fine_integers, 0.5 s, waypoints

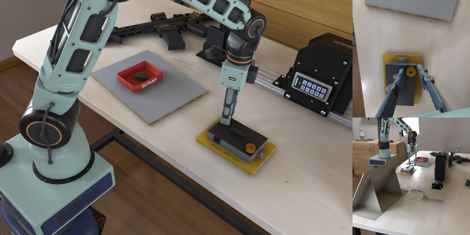R 440 -212 71, 0 1 -100, 95 31 0, 36. Base. Camera -205 -543 697, 57 46 -68, 65 -76 4
44002,-21250,7095,-18441,-25375,-72,3577,0,0,0

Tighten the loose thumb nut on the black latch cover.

43973,-21274,7206,-2203,-31321,-119,3580,0,0,0
